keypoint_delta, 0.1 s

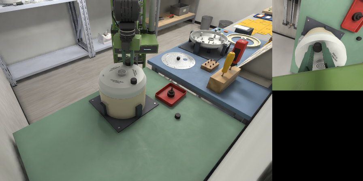R -35 407 658, 0 100 0, 98 0 -21, 25. Base. Camera 585, 0 66 75, 100 0 0

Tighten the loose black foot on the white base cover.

R500500500507500498493500501 B500500500
